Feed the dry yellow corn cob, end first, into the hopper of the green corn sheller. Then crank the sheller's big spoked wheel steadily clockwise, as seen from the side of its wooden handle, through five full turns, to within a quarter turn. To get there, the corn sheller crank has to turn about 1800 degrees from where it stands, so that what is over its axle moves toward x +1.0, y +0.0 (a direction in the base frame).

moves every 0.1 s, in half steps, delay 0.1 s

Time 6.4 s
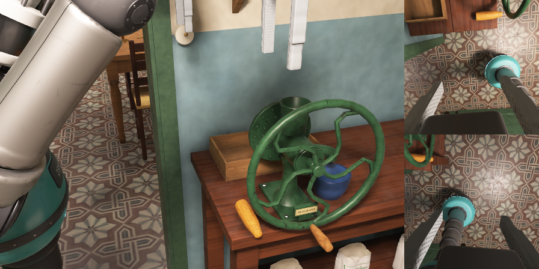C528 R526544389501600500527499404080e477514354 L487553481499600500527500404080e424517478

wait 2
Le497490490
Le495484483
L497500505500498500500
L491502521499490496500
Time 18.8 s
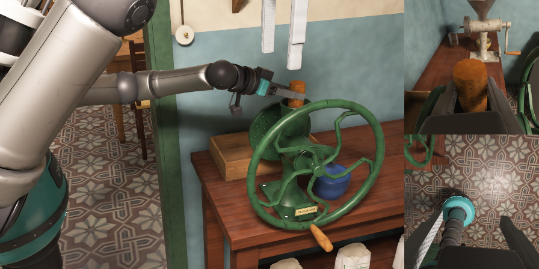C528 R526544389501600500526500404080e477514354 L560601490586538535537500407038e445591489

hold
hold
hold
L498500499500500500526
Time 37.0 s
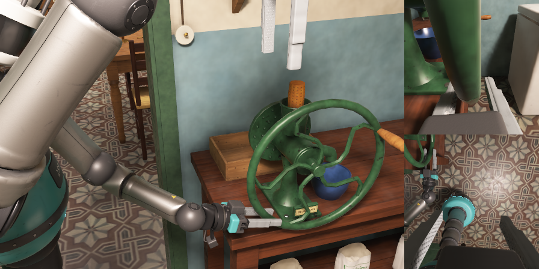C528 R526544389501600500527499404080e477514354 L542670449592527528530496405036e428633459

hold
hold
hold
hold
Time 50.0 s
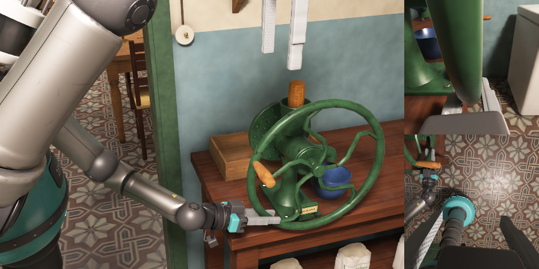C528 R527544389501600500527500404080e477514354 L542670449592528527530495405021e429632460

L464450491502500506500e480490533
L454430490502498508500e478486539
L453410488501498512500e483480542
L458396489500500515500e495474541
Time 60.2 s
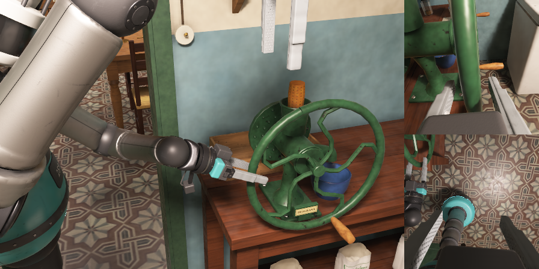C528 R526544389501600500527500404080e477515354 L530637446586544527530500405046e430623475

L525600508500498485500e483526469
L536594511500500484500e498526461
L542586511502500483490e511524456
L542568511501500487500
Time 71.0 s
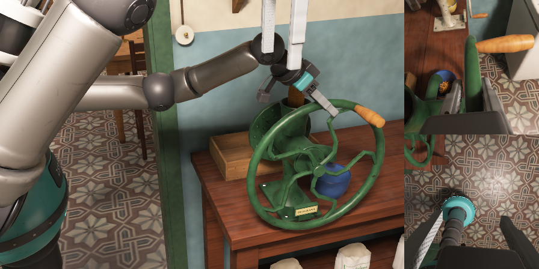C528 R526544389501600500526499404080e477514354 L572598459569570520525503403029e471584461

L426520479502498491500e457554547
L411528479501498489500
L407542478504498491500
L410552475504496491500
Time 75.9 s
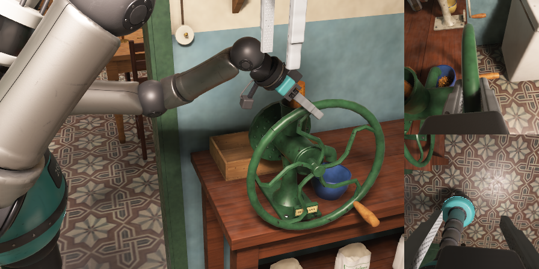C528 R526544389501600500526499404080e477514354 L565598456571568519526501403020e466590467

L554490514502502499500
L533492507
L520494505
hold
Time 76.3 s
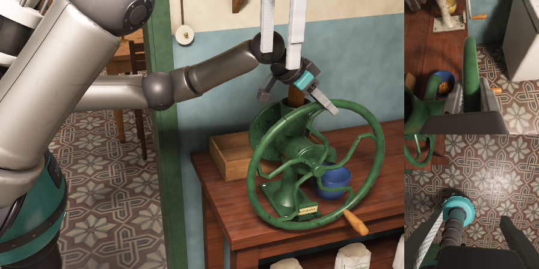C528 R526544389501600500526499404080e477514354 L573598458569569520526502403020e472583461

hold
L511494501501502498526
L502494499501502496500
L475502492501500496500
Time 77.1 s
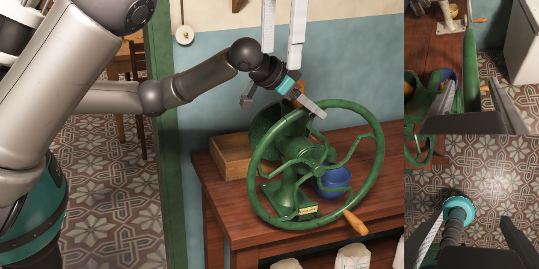C528 R526544389501600500527500404080e477514354 L561598454574564522526503403046e466590468

L411550477503498489500
L417564477503498489500
L426574479503498489500
L435584483503498489500
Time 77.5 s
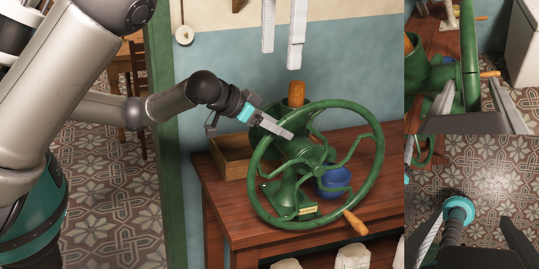C528 R526544389501600500527500404080e477514354 L544607450578557524527502404046e453604476

L446590486503498489500
L459596488503496487500e435548504
L471600493502496485500
L484602496502498485500
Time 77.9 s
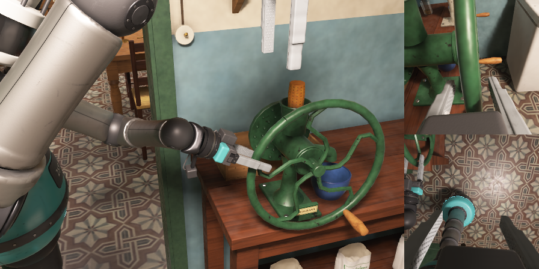C528 R526544389501600500526500404080e477514354 L531629446584548526530501405046e438616478

L498604499502498485500
L513602503502500485500e470534475
L525600508502500485500e484528471
L536596511502500483500e500528461
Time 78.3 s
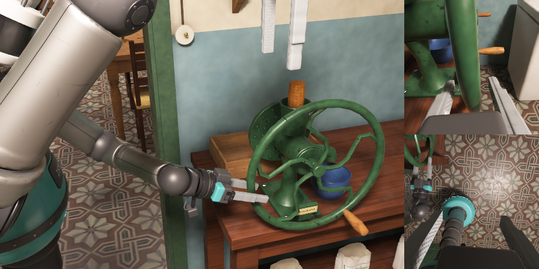C528 R526544389501600500526500404080e477515354 L532651447588538528531499405046e428625474

L542588511500500484490e512526453
L542566511501500487500
L536544509500500492500
L521522507500500494500
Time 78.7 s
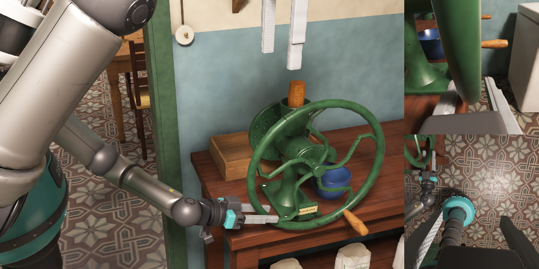C528 R526544389501600500527499404080e477514354 L540668448592528528530496405036e429630465

hold
L501498502500500500500
L500498500501500502464
hold
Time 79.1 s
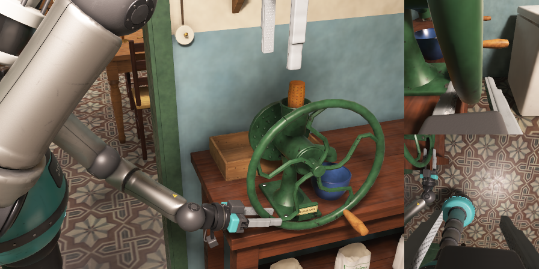C528 R526544389501600500527499404080e477514354 L542670449592527528530496405036e431631462

L500500500500500500500
hold
hold
hold
L500498500
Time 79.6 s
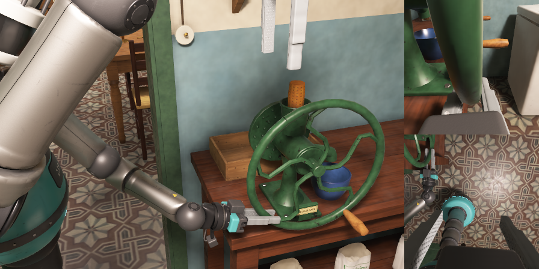C528 R526544389501600500526499404080e477514354 L542670449592527527530496405021e431630462

L491488498499500502500
L480474495499498504500
L465450493502498506500
L456430489500498508500
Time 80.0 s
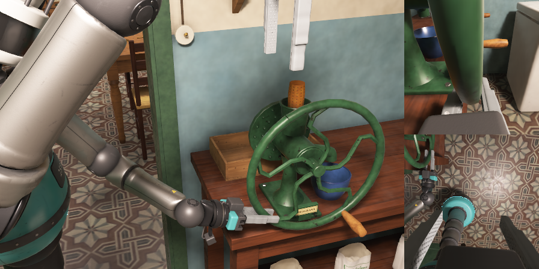C528 R527544389500600500526500404080e477514354 L540668448591530527530496405021e430630464

L454410490499498513500e487476543
L458396489500498515500e498470544
L467386493501498512500e513468538
L476370494501500512500e526466528
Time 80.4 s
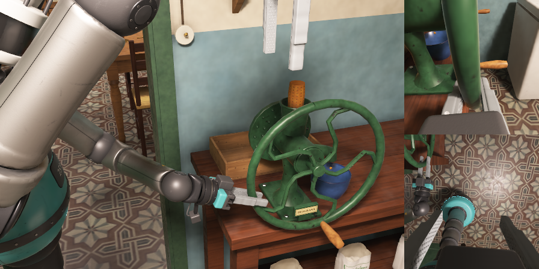C528 R527544389501600500526500404080e477514354 L532651446587541527530498405021e427626473

L491368498501500512500e543462521
L507372502501500510500e556458514
L520380505498502509500e564456505
L534382509496502509500e569450502
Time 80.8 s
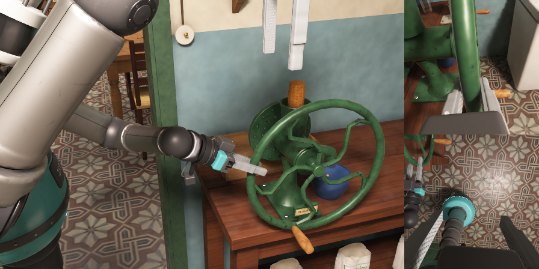C528 R527544389501600500527499404080e477514354 L532628447582550526529502404021e435618477

L549390513496502509500e572444497
L565408517496502507500e572438490
L579418522494502508500
L583414523496502507500
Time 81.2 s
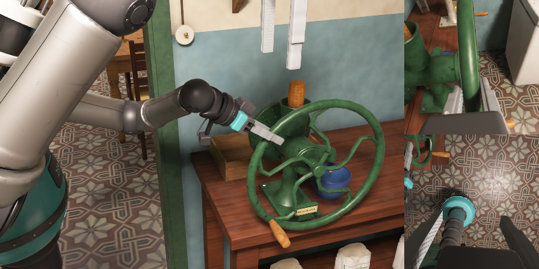C528 R526544389501600500526499404080e477514354 L540611449578558524527503404021e450607476

L594422526498502507500
L601438526497504505500
L598458525495504504500
L598490525497504503500
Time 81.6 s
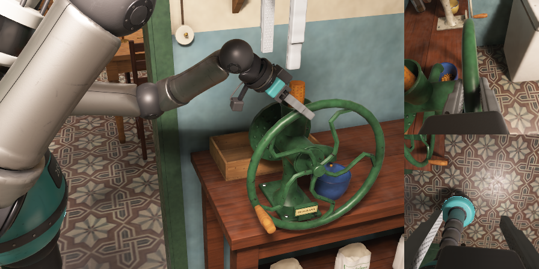C528 R526544389501600500526499404080e477515354 L560597454572567521526502403020e464593469

L578486520500502500500
L554492514
L536494509501502496500
hold
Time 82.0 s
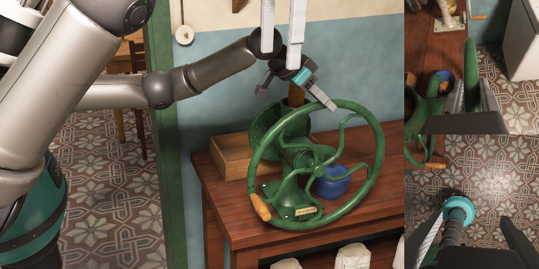C528 R526544389501600500526499404080e477515354 L572595457569570520526502403020e471583461

hold
hold
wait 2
L516514504501502496526
L511514501
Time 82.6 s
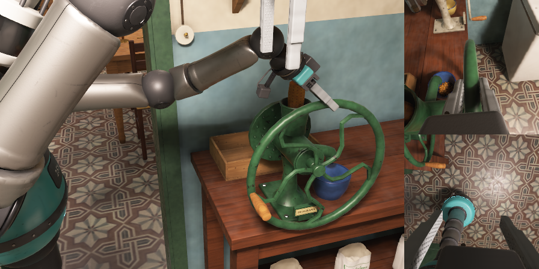C528 R526544389501600500526499404080e477515354 L572595457569569519526501403020e472582461

L482518497503500497500
L447510488505498495500
L420514481504498491500e456554550
L409524478503498489500
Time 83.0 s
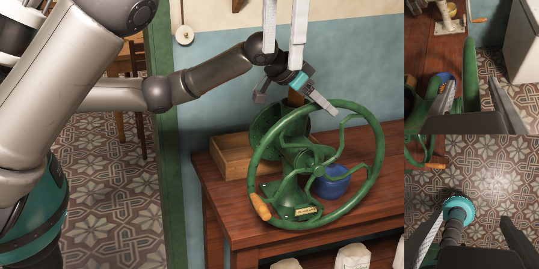C528 R526544389501600500526500404080e477515354 L568597456572566521525502403046e469587464

L406540476504498491500
L408552476504498491500
L417566477503498489500
L424576482503496489500
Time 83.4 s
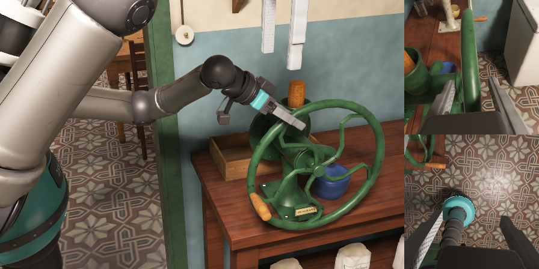C528 R526544389501600500527500404080e477514354 L549603451577559523527503404046e456601474

L436584485503496489500
L448586485503498489490
L464576489501498489500e444538507
L478558494502498491500
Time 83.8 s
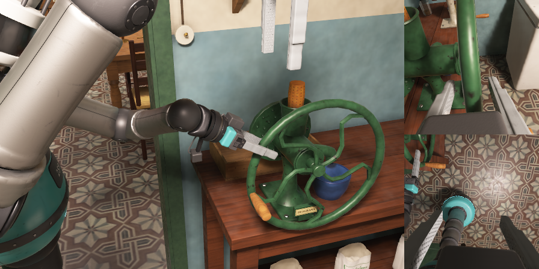C528 R526544389501600500527500404080e477514354 L534620447582552526529502404043e441614477

L491530496
L498510499
hold
L500502500500500500464
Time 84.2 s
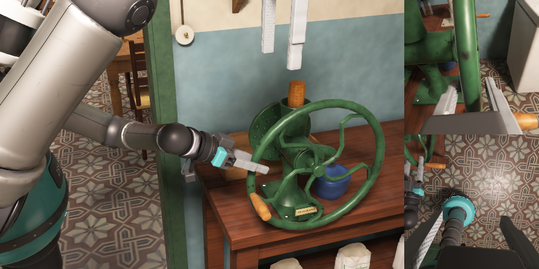C528 R526544389501600500526500404080e477515354 L531628446584548527529501404036e436617477

hold
L500500500
hold
hold
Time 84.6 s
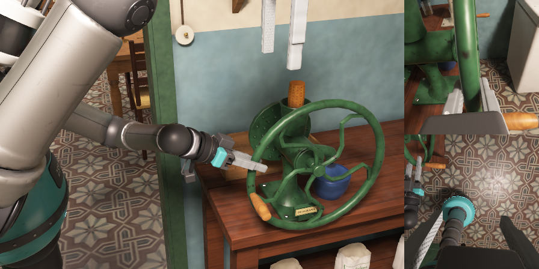C528 R526544389501600500527499404080e477515354 L531628446584548527530501404020e436617477

hold
L501496502
L505484503501502504500
L511468503500502506500
L522442506502502506500
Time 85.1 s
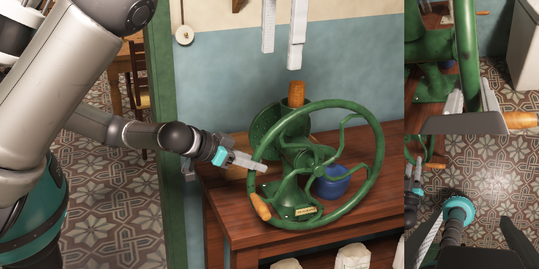C528 R526544389501600500526499404080e477515354 L531628446582551525529501404020e436617478

L536416511503502503500
L554400516501502504500
L569398518500502506500
L581404521500502508500
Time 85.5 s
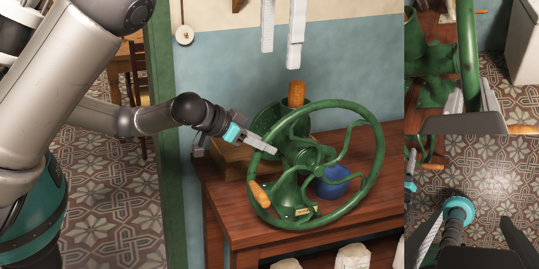C528 R526544389501600500527499404080e477515354 L538615448578558523528501404020e445611477

L590416525500502508500
L599430527498504507500e567426473
L605442527497502505500e561426466
L601460526497502505500
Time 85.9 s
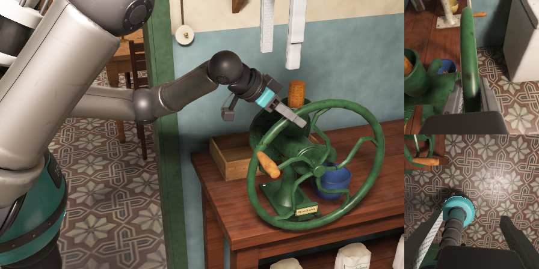C528 R526544389501600500526499404080e477515354 L556601453573565521526502403020e460597472

L594474524499502504500
L576484518498500501500
L556490514499500498500
L538492508
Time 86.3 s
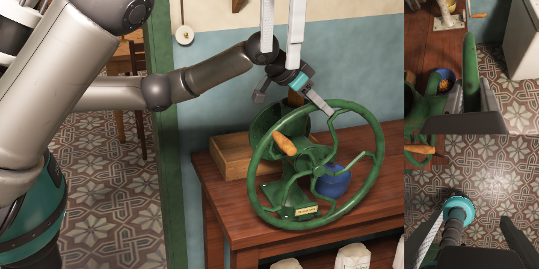C528 R526544389501600500526499404080e477514354 L570598457569569520525502403020e470585463

L524492506501500496500
hold
hold
L509494502501500496526
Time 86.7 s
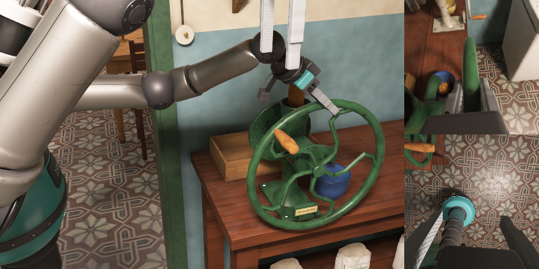C528 R526544389501600500526499404080e477514354 L573598458569570519525502403020e472583461

L502490499
L482478495501500496500
L459458488
L435450483503500495500
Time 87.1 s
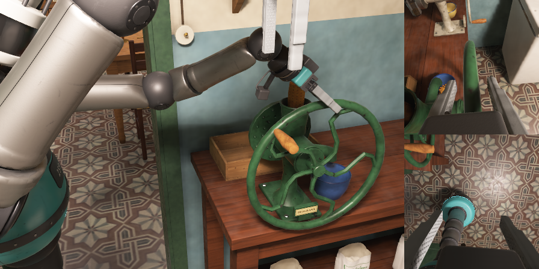C528 R526544389501600500526500404080e477514354 L571593457572567520525502403046e471583462

L417456479502498493500
L404480477504498493500
L399504474504498493500e458538543
L401532473502498493500
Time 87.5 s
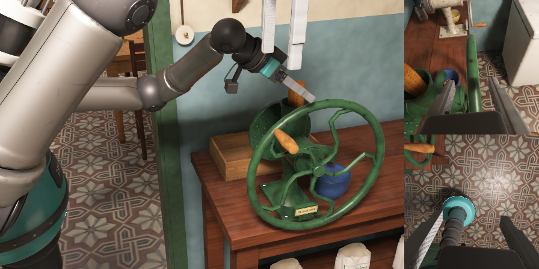C528 R526544389501600500527500404080e477514354 L553586452575563522526503403046e465588470

L408552476502498493500
L415568478502498491500
L419576479504498491500
L428584480504498491500
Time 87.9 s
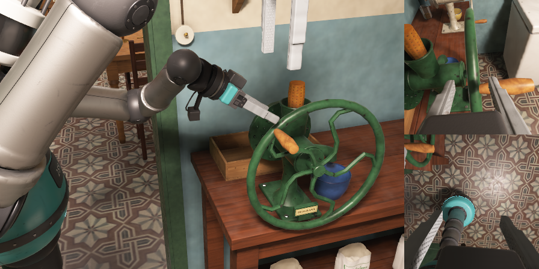C528 R526544389501600500527500404080e477514354 L533598447579557524527502404046e454599477

L439590484502498491500
L455598488502498491500
L471602493502498491500e431544507
L498606499501498489500e442536501
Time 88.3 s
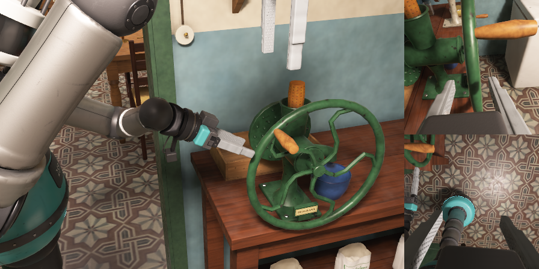C528 R526544389501600500527500404080e477514354 L521617444582550526529502404046e439612480

L522606506501498489500e459532493
L541602512501498489500e473528485
L549596513501500487500e485528477
L547598514502500485500e490530472
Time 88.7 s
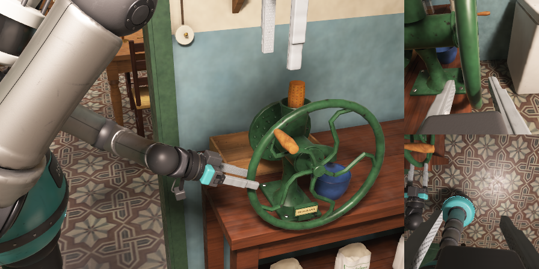C528 R526544389501600500527499404080e477514354 L525637445585544527530500405046e429619479

L541600512502500485500e494532464
L542596511500500484500e503532458
L547590512500500484490e514530453
L545572512500500485500e521522455
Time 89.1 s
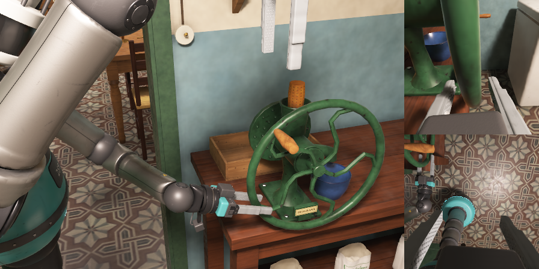C528 R526544389501600500526499404080e477514354 L536661447590533528530497405046e428626471

L538548510499500490500
L522522506
L509506504
L502500501500500500500
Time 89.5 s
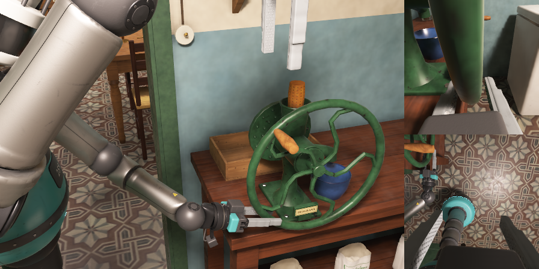C528 R526544389501600500527499404080e477514354 L542670449592527527530495405036e432629464

L500498500500500500464
L500498500
hold
hold
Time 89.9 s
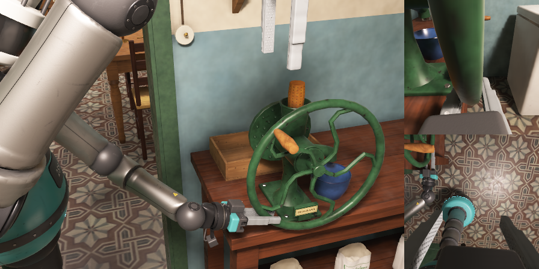C528 R526544389501600500527499404080e477514354 L542670449592527527530495405022e432629464

L500498500
L491488498501500502500
L480474495500500506500
L464452491500498508500
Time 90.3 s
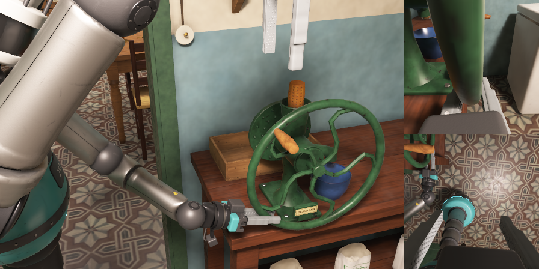C528 R527544389501600500527500404080e477514354 L542670449592528527530495405022e432629464

L453430488500498508500
L453410488501500510500e484474546
L460394490501502512500e494466547
L471382493501502512500e511464540
